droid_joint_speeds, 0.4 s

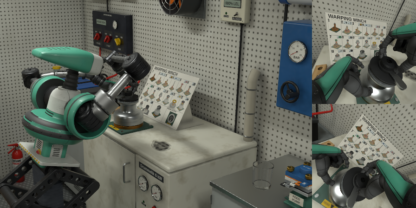R joints 150 10 -100 99 94 -77 84, 478 101 1005, 0 -1 -100, 100 9 0, 41, tips 15 17 125, 24 74 126, 6 73 125, -10 41 56, -22 42 51. L joints 53 95 -27 132 105 -38 53, 476 174 947, -2 -72 -70, -100 1 2, 44, tips 15 -6 124, 15 -87 125, 7 -43 74, -10 -40 66, -21 -39 60. Torso joints 124. Base. Camera -661 -1765 1595, 55 78 -29, 82 -58 0

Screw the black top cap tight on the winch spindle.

[-0.18, -0.58, 0.10, -0.72, 0.12, -1.08, 1.27, 0.72, 0.000, 0.000, 0.000, 0.000, 0.000, 0.000, 0.000, 0.002, 0.001, -0.002, 0.006, -0.003, 0.000, 0.000, 0.000, 0.00, 0.00, 0.01, 0.01, -0.01, 0.00, 0.01, 0.54, 0.000, 0.000, 0.000, 0.000, 0.000, 0.000, 0.000, 0.000, 0.000, 0.000, 0.000, 0.000, 0.000, 0.000, 0.000, 0.000, 0.000, 0.000, 0.000]
